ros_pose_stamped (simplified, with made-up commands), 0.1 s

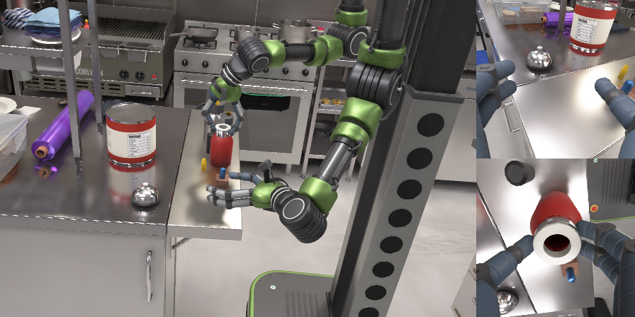R 388 -51 119, -1 0 -100, -100 3 1, 38, tips 0 -28 145, 12 28 146, -12 28 146. L 359 237 106, 89 -43 -17, -44 -90 0, 81, tips 0 50 146, 12 -48 147, -12 -48 147. Base. Camera 330 1110 652, 0 -88 -48, -99 -5 9
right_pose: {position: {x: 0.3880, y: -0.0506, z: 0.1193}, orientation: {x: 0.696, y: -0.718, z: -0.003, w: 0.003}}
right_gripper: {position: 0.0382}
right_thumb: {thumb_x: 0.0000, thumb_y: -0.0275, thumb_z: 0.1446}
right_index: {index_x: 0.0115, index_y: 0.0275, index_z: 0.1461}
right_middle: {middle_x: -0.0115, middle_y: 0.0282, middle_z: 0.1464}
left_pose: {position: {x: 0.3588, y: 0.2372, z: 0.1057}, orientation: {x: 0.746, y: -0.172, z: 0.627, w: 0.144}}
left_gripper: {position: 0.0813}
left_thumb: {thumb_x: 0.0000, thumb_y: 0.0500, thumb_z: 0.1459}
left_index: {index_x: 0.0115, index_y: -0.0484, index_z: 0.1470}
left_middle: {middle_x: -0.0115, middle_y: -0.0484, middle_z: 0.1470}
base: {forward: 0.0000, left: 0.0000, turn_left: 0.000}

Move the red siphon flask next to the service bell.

right_pose: {position: {x: 0.3895, y: -0.0454, z: 0.1458}, orientation: {x: 0.696, y: -0.718, z: -0.003, w: 0.002}}
right_gripper: {position: 0.0235}
right_thumb: {thumb_x: 0.0000, thumb_y: -0.0109, thumb_z: 0.1397}
right_index: {index_x: 0.0115, index_y: 0.0147, index_z: 0.1431}
right_middle: {middle_x: -0.0115, middle_y: 0.0132, middle_z: 0.1424}
left_pose: {position: {x: 0.3588, y: 0.2372, z: 0.1058}, orientation: {x: 0.746, y: -0.171, z: 0.627, w: 0.144}}
left_gripper: {position: 0.0817}
left_thumb: {thumb_x: 0.0000, thumb_y: 0.0502, thumb_z: 0.1459}
left_index: {index_x: 0.0115, index_y: -0.0487, index_z: 0.1470}
left_middle: {middle_x: -0.0115, middle_y: -0.0487, middle_z: 0.1470}
base: {forward: -0.0002, left: -0.0002, turn_left: 0.000}
